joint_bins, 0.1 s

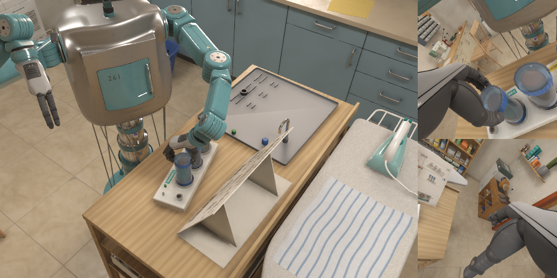R joints 106 52 -51 109 81 -112 49, 442 -273 443, 0 0 -100, 100 0 0, 96, tips 15 -12 123, 21 106 124, 4 106 125. L joints 88 11 -84 46 119 -92 -94, 516 64 149, -1 0 -100, 63 77 -1, 51, tips 16 -13 124, 23 -79 126, 7 -79 125. Torso joints 365. Base. Camera 1342 -221 1142, -63 29 -72, 43 90 0

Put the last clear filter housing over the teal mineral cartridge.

128 128 128 128 128 128 128 255 128 128 128 128 128 128 128 128 128 128 125 128 121 128 124 123 95 128 128 128 128 128 128 128 128 128 128 128 128 128
